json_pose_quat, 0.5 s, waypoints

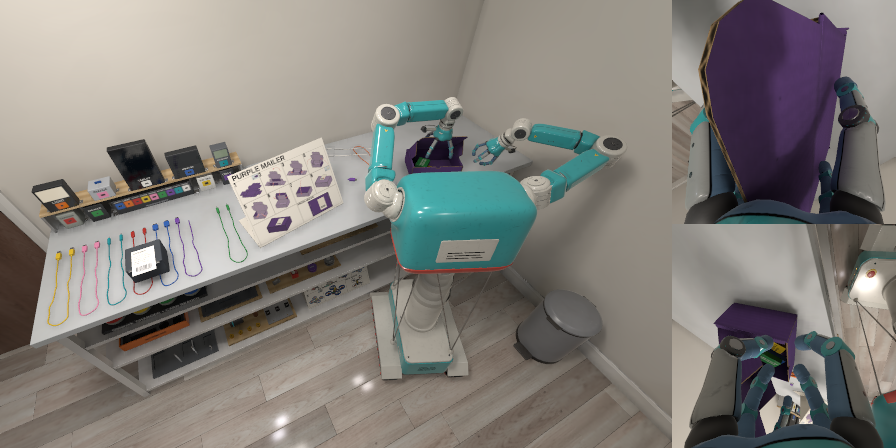R 419 -232 128, 31 43 -85, -74 67 7, 36, tips 0 -25 123, 25 0 123, 0 25 123, -25 0 123. L 467 -51 158, 21 -1 -98, 74 65 16, 126, tips 0 73 123, 73 0 123, 0 -72 123, -73 0 123. Base. Camera -757 461 973, 68 -3 -73, -4 -100 0
{"right": {"position": [0.419, -0.232, 0.128], "rotation": [0.238, -0.377, 0.883, 0.144], "gripper": 0.036, "thumb": [0.000, -0.025, 0.123], "index": [0.025, 0.000, 0.123], "middle": [0.000, 0.025, 0.123], "ring": [-0.025, 0.000, 0.123]}, "left": {"position": [0.467, -0.051, 0.158], "rotation": [0.101, 0.417, 0.903, 0.039], "gripper": 0.126, "thumb": [0.000, 0.073, 0.123], "index": [0.073, 0.000, 0.123], "middle": [0.000, -0.072, 0.123], "ring": [-0.073, 0.000, 0.123]}, "base": [0.000, 0.000, 0.000]}

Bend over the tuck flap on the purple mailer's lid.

{"right": {"position": [0.452, -0.233, 0.096], "rotation": [0.149, -0.341, 0.883, 0.285], "index": [0.026, 0.000, 0.123]}, "left": {"position": [0.468, -0.051, 0.157], "rotation": [0.101, 0.417, 0.902, 0.040], "thumb": [0.000, 0.073, 0.124]}}
